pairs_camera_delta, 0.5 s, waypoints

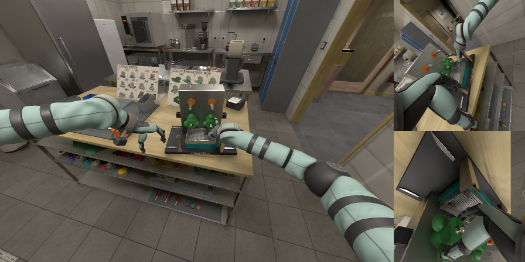R 75 -33 691, -9 -66 75, -48 69 55, 70, tips 12 -2 105, 18 81 105, 3 81 105. L -161 51 489, 1 78 63, -73 44 -53, 68, tips 13 1 104, 18 -80 105, 4 -80 105. Base. Camera 548, 0 -78 -63

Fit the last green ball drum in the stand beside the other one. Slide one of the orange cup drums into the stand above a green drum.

R: position x=+12 y=+36 z=-54 rotation rx=-4.8 ry=+0.8 rz=+9.1 grip=-2 thumb thumb_x=+0 thumb_y=+0 thumb_z=+0 index index_x=+0 index_y=-1 index_z=+0 middle middle_x=+0 middle_y=-1 middle_z=+0 | L: position x=+0 y=+0 z=+0 grip=-1 thumb thumb_x=+0 thumb_y=+1 thumb_z=+0 index index_x=+0 index_y=+0 index_z=+0 middle middle_x=+0 middle_y=+0 middle_z=+0 | base forward=+0 left=+0 turn_left=+0.0
